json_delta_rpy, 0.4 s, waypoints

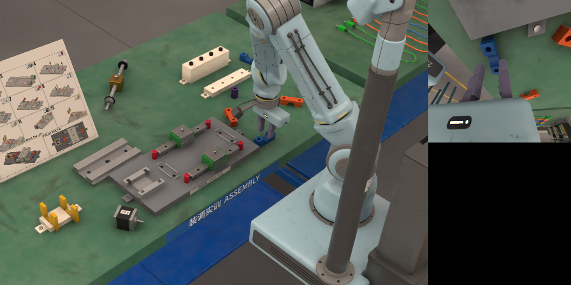R 387 -55 44, 0 0 -100, 100 -4 0, 27. Base. Camera -554 1141 1217, 53 -56 -63, -70 -71 4

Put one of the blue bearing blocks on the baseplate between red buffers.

{"arm": {"position": {"x": -1.9, "y": 0.6, "z": -25.7}, "rotation": {"roll": 0.0, "pitch": 0.0, "yaw": -0.4}}, "base": {"forward": 0.0, "left": -0.2, "turn_left": 0.0}}
